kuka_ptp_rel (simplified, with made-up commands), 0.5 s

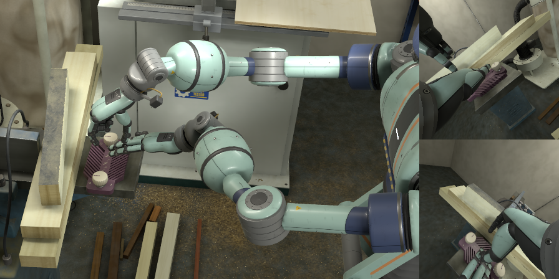R joints 71 19 -52 66 -134 74 -161, 737 -126 989, 0 0 -100, 97 26 0, 33, tips 15 13 124, 15 78 125, 6 44 74, -10 40 66. L joints 73 -6 -90 66 25 -67 77, 643 -160 886, 21 -2 -98, -97 14 -21, 28, tips 55 -104 75, 26 -140 101, 5 -154 102, -17 -145 97. Torso joints 409. Camera 478 1079 2108, 1 -74 -67, -100 -7 6

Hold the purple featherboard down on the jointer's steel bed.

R: PTP_REL {A1 1.37, A2 -4.84, A3 -6.58, A4 -12.66, A5 4.75, A6 -10.22, A7 -5.31}
R: SET_middle({middle_x 0.0, middle_y 0.0, middle_z 1.1})
L: PTP_REL {A1 -0.91, A2 -3.33, A3 -0.59, A4 -8.03, A5 -0.97, A6 4.85, A7 -1.34}
L: GRIP(28.3)
